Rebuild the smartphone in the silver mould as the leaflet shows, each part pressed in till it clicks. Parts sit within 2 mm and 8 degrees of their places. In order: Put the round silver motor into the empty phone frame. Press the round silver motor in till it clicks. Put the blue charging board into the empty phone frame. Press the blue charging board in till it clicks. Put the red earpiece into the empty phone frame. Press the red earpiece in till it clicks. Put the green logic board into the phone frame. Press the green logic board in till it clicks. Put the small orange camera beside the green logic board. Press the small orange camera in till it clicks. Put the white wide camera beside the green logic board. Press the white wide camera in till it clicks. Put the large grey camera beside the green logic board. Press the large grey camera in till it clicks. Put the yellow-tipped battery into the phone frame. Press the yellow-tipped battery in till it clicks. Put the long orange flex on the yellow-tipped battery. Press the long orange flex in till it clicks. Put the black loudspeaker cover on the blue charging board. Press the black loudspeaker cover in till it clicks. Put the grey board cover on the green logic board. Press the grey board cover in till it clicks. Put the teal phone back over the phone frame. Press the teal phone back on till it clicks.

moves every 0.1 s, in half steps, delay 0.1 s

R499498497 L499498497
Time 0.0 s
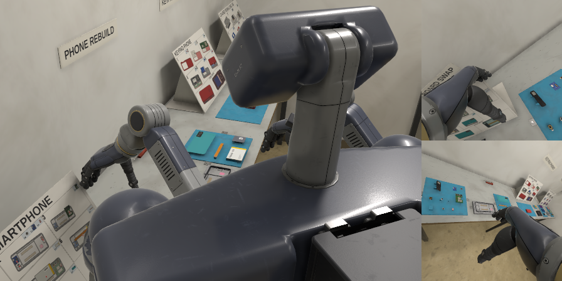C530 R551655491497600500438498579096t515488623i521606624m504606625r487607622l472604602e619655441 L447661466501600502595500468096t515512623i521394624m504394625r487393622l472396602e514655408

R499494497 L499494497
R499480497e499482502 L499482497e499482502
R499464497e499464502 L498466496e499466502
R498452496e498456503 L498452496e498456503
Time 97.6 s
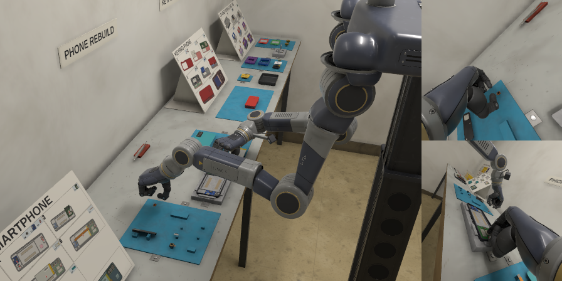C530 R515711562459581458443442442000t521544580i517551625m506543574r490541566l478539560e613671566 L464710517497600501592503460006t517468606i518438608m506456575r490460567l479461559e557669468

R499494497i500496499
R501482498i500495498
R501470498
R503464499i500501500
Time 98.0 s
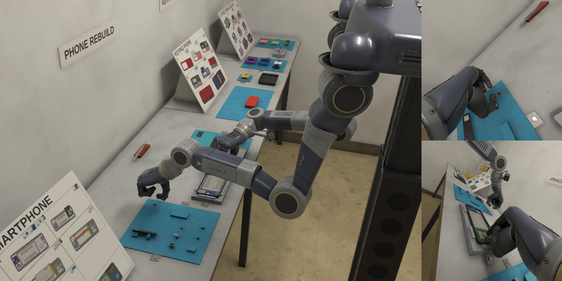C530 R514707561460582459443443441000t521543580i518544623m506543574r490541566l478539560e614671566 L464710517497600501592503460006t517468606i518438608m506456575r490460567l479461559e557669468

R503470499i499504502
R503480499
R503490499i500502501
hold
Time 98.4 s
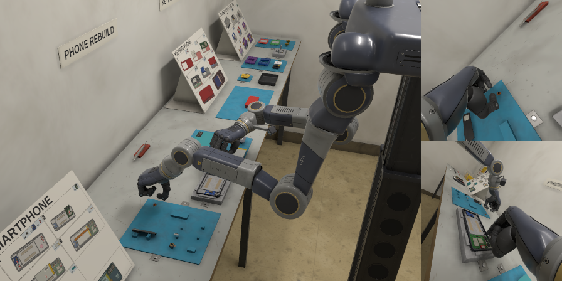C530 R514703561460582459443443441000t521544580i517548624m506543574r490541566l478539560e615671565 L464710517497600501592503460006t517468606i518438608m506456575r490460567l479461559e557669468

hold
L500506500
L500514500
L502522501
R500498500 L502528501
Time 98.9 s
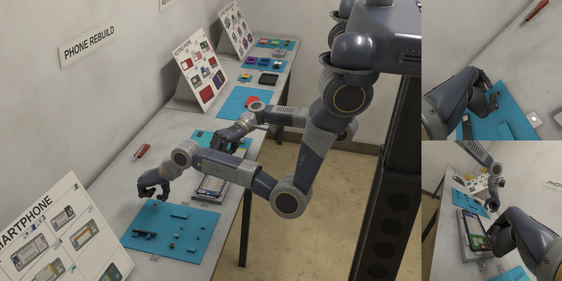C530 R515703561460582459443443441000t521544580i518548625m506543574r490541566l478539560e615671565 L464713517497600501592503460006t517468606i518438608m506456575r490460567l479461559e557669468

L502526501
L502520501501500503500
L502514501
L503508499
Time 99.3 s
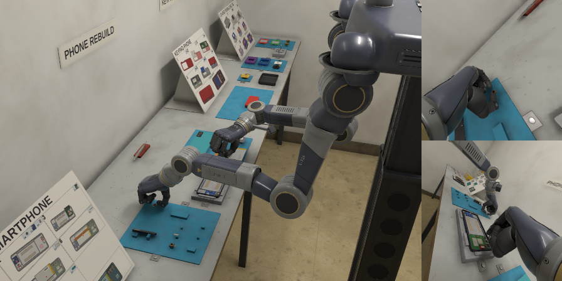C530 R514703561460582459443443441000t521544580i518548625m506543574r490541566l478539560e614671566 L464718518496600501591504460006t517468606i518438608m506456575r490460567l479461559e558669468

hold
L501500498
hold
hold
Lt500496500i500504500
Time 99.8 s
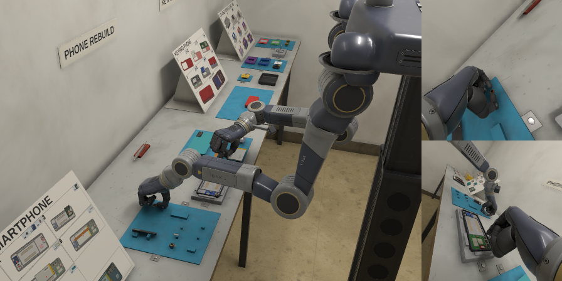C530 R514703561460582459443443441000t521544580i518548625m506543574r490541566l478539560e614671566 L463718517496600502591504460006t517468606i518438608m506456575r490460567l479461559e558669468

Lt500495500i500505500
Li501505500
Li501505500
Lt500499500i501505500
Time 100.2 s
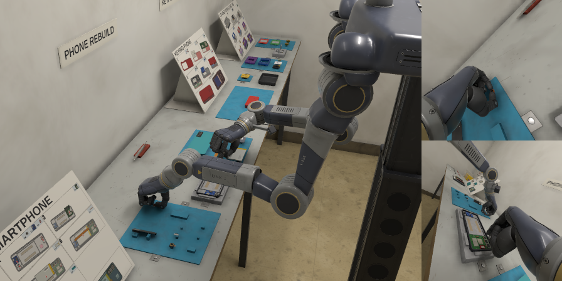C530 R514703561460582459443443441000t521544580i518548625m506543574r490541566l478539560e614671566 L463718517496600502591504460000t517463607i519444608m506456575r490460567l479461559e558669468

Lt500499500i500505500
Lt500501499i500502499m500500499r500500499
L503502499t500500498i500502498m500500497r500500497l500499498
Lt501496498i501504498l500500498
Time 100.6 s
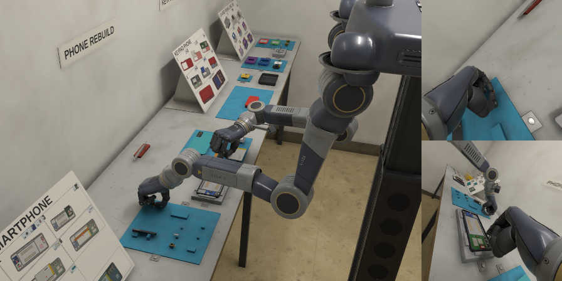C530 R514703561460582459443443441000t521544580i518548625m506543574r490541566l478539560e614671566 L463718518496600502591504460000t517465606i519446608m506456573r490460565l479461559e558669468

L503502499m500500497r500500497l500500497
Lt500497499m500500497r500500497l500500498
Lm500500497l500499498
Lr500499498
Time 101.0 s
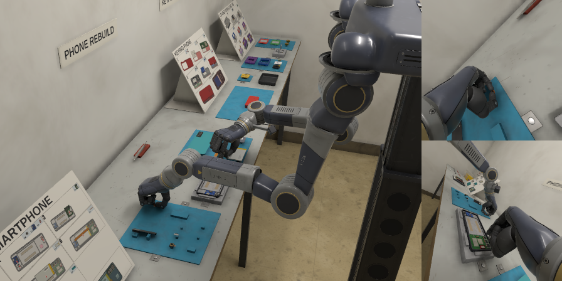C530 R514703561460582459443443441000t521544580i518548625m506543574r490541566l478539560e614671566 L463718517496600502591504460000t517465606i519446608m506456569r490460562l479460555e558669468

hold
hold
R511496518498500503500 L503500499
R521490540494500506500 L502494501i500503498
R530486568491500508500 L505482503500496500500
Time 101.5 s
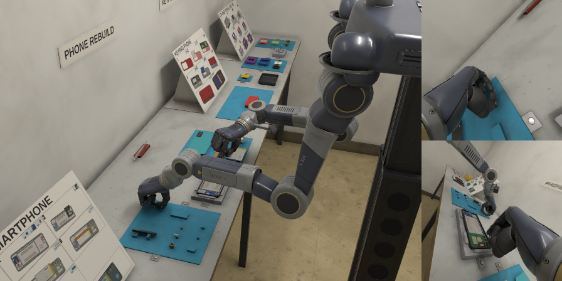C530 R516702566458580457444440443000t521544580i518548625m506543574r490541566l478539560e614671565 L464718518497600501591504460000t517465606i519446608m506456569r490459561l479460555e558669468

R540480592490500510500 L509468508500492500500
R545478602489500512500 L523462520500478500500t501497499r499500500
R545478598489500512500 L538460534498460499500l500500501
R535484575491500508500 L552468546498446499500m500500501r500500501
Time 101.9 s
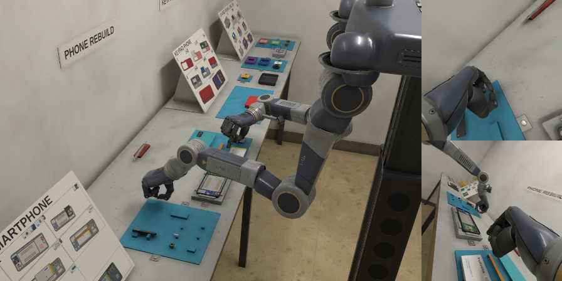C530 R525697587451572451450431448000t521544580i518548624m506543574r490541566l478539560e606672568 L468711522497600501597503477000t518465607i519446608m506456569r490459561l478460555e560669470

R522490550493500505500 L560480553500436500500
R511494525 L562490556500432500500
L560496555500430500500
L560498555500430500500t500497499
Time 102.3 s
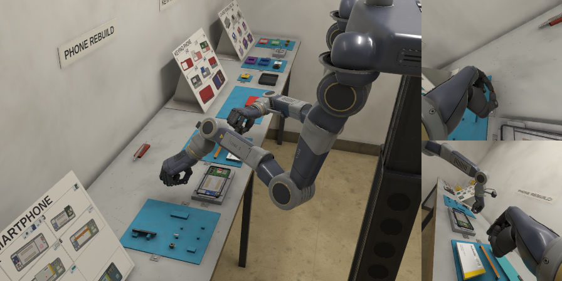C530 R528696594449569449451428451000t521544580i518548624m506543574r490541566l478539560e603671571 L482708534497600500596503527000t518465607i519446608m506456569r490459562l478460556e556668478

L562498556498432499500
L564498557498432499500
L565500556498430499500
L563502555499432497500
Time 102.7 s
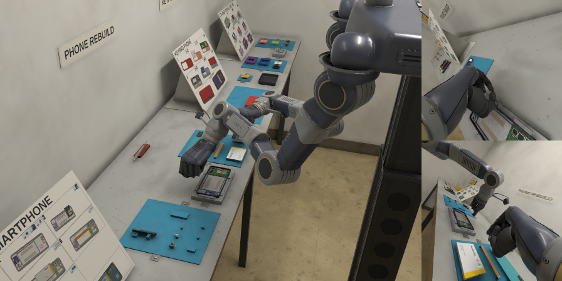C530 R528696593449569449451428451000t521544580i518548624m506543574r490541566l478539560e603671571 L497708548497600497564504577000t518465607i519446608m506456569r490459562l478460556e551661497

L560504553501434498500
L552510546501444498500
L543514534501458498500
R502498497 L527512518501474498500
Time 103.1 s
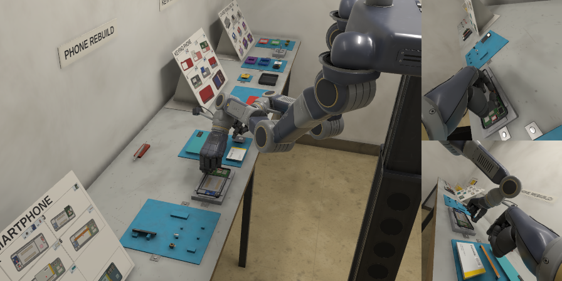C530 R528696594449569449451428451000t521544580i518548624m506543574r490541566l478539560e603671571 L507711557499600496533504594000t518465607i519446608m506456569r490459562l478460556e550649516

L510508506501488498500
L503504499
L502500497500500500500
hold
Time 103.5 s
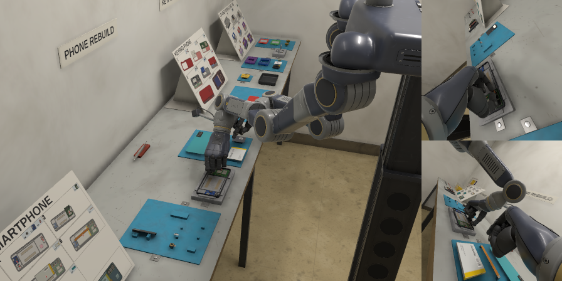C530 R528696593449569449451428451000t521544580i518548624m506543574r490541566l478539560e603671571 L508712558499600496528504596000t518465607i519446608m506456569r490459562l478460556e550646518

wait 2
L501500498
L502502497500502500500
L502504497500504500500
L500506496500504500500
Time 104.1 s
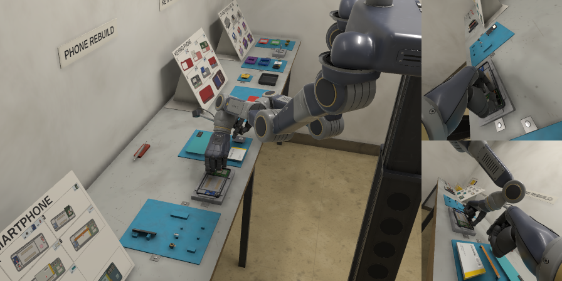C530 R528696593449569449451428451000t521544580i518548624m506543574r490541566l478539560e603671571 L508713558499600496529504595000t518465607i519446608m506456569r490459562l478460556e550646518

L500504496i500502499
L502502497
L501502498
L501500498
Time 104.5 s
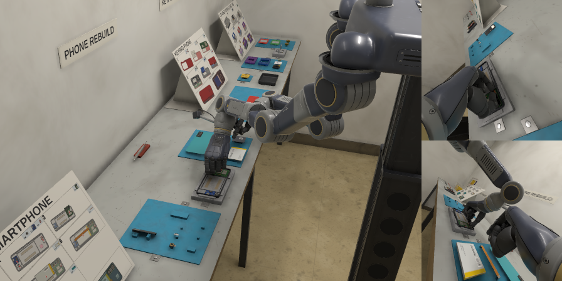C530 R528696593449569449451428451000t521544580i518548624m506543574r490541566l478539560e603671571 L508714558499600496530504595000t518465607i519446608m506456569r490459562l478460556e550646518

hold
hold
hold
Lt500499500i500501500
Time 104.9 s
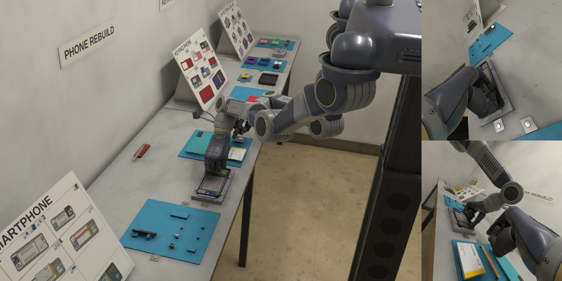C530 R528696593449569449451428451000t521544580i518548624m506543574r490541566l478539560e603671571 L508714558499600496530504595000t518465607i519446608m506456569r490459562l478460556e550646518

Lt500501500i500499500
L503498499t500503500i500498500
Lt500504500i499496500
Lt500501500i499494500m500500502r500500502l500500501
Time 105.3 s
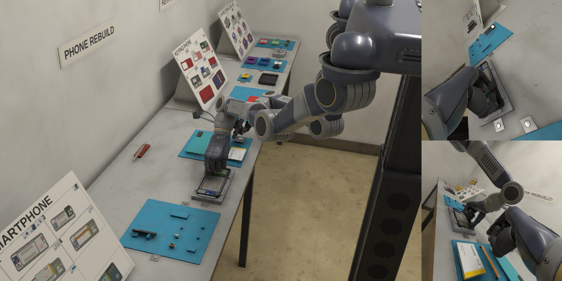C530 R528696593449569449451428451000t521544580i518548624m506543574r490541566l478539560e603671571 L508714558499600496530504595002t518467607i519444608m506456570r490459562l478460556e551646518

Ll500501502
Lm500500502r500500502l501501503
Lm500500502r500500502
Lm500500502
Lm500500502r500501501l500500501
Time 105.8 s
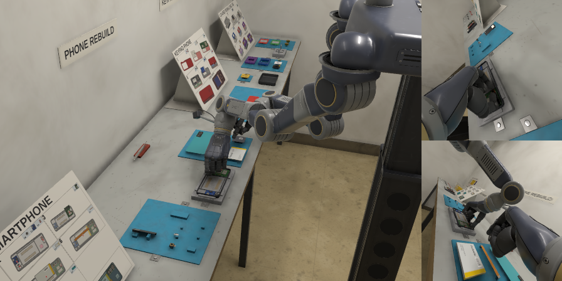C530 R528696593449569449451428451000t521544580i518548624m506543574r490541566l478539560e603671571 L508714558499600496530504595004t518467607i518439608m507457574r490460566l479461560e551646518

Lr500501501
Li500501499
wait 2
L502496497
L502492497
L499484497
L499476497
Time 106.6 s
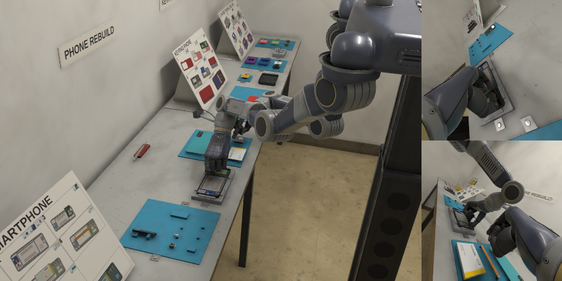C530 R528696593449569449451428451000t521544580i518548624m506543574r490541566l478539560e603671571 L508712558499600496530504595004t518467607i518440608m507457574r490460566l479461560e551646518

L502474497
L502478497
hold
L501496498
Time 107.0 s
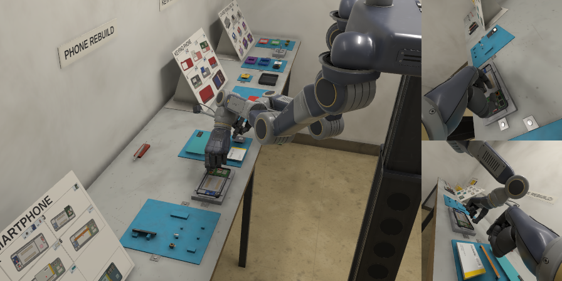C530 R528696593449569449451428451000t521544580i518548624m506543574r490541566l478539560e603671571 L508708558499600496530504595004t518467607i518440608m507457574r490460566l479461560e551647517

hold
hold
hold
L497494485503504499500t500503499i500497500
L490492469505508499500
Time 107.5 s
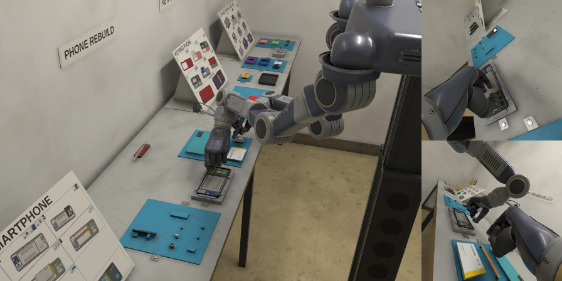C530 R528696593449569449451428451000t521544580i518548624m506543574r490541566l478539560e603671571 L508707558499600496530504595004t518467607i518440608m507457574r490460566l479461560e551649515

L483492442508512498500t500502500
L477490420511518497500
L472492401512524495500
L465494388510526494500
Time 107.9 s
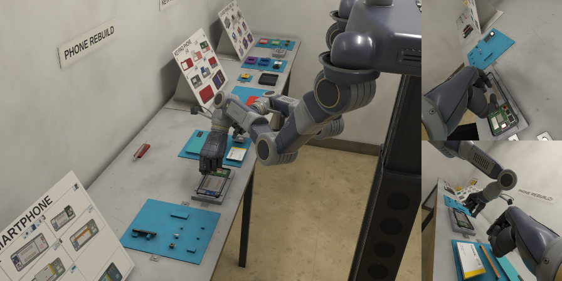C530 R528696593449569449451428451000t521544580i518548624m506543574r490541566l478539560e603671571 L502705541503600505544495590008t518469607i518437608m507456574r490460566l479461560e553662496

L463496384506528497500
L463496384504528498500
R494500487504500498500 L465494385499528502500
R483502469508500493500 L466496386497528505500
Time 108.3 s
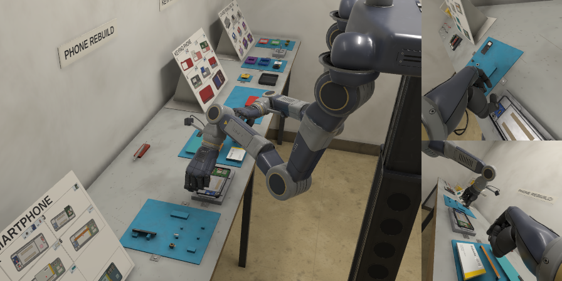C530 R528696593450570449451428451000t521544580i518548624m506543574r490541566l478539560e603671571 L495705518506600508559490580008t518469607i518437608m507456574r490460566l479461560e561669478

R466506446514500487500 L468500394493526508500
R452508424520500481500 L469504401491524508500
R443508410522500478500 L473508411490522510500
R441508406522500478500 L477512420491520511500
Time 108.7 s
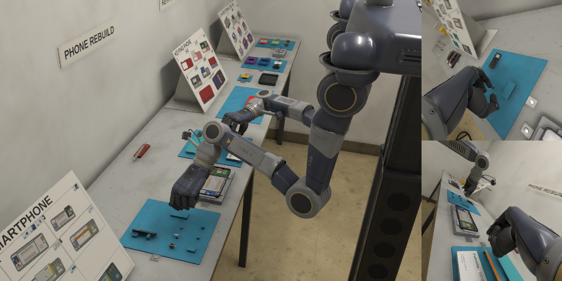C530 R518698577461583459442444441000t521544580i518548624m506543574r490541566l478539560e608672568 L487705493501600501576499565008t518469607i518437608m507456574r490460566l479461560e572671470

R448514415520500481500 L482516439494516510500
R457520427517502487500 L487520458496510507500
R473524447511502493500 L494518478498506503500
R487528470505500496500 L500514493499502502500
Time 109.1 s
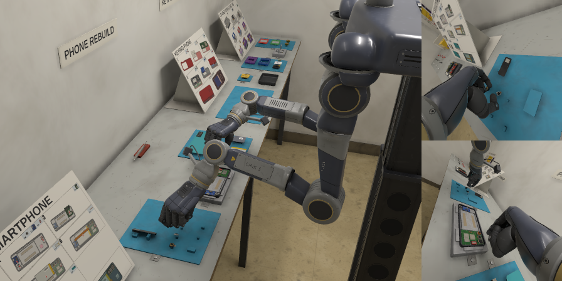C530 R509702563471591470437458435000t521544580i518548624m506543574r490541566l478539560e608672569 L483709483497600498581504558008t518469607i518437608m507456574r490460566l479461560e579672468

R496526486 L502508501
R500522496
R503518499
R502514501
